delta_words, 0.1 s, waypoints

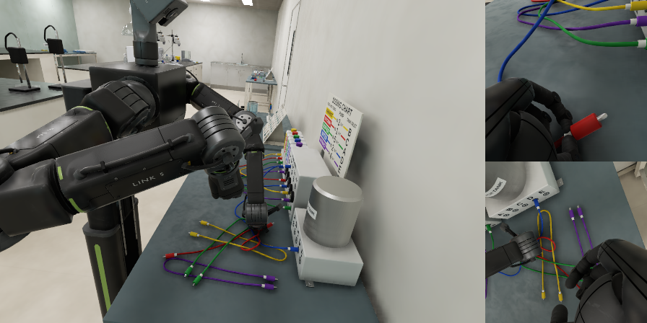R -11 262 500, -19 32 93, 41 89 -22, 11, tips 14 23 90, 15 56 92, 5 36 63, -9 34 55, -18 33 50. L 140 625 774, 49 86 13, 42 -11 -90, 0, tips 15 -31 90, 18 -42 92, 6 -38 52, -9 -36 47, -18 -35 43. Base. Camera 628, 4 41 91, 100 -9 0

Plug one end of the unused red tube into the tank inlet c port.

R left 1 close 1t500500499i500499500m500500499r500501500l501500499 L right 4 up 1 near 3 tipaway 2 cw 2 tipright 4 open 1t500494497i499506496r500500500l501501501 B500500500
